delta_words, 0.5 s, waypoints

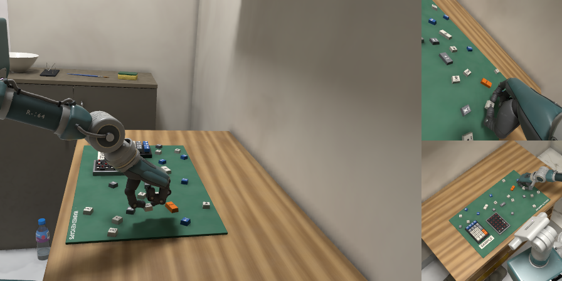R -103 428 761, 0 100 0, 89 0 46, 4, tips 18 33 106, 19 60 108, 6 44 66, -10 40 59, -21 40 54. Base. Camera 463, 3 32 95, 100 -9 0

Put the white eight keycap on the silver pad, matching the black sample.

R left 40 up 7 away 84 ccw 50 tipright 1 close 4t500504498i501496498m500501499r500502498l500500499 B500500500
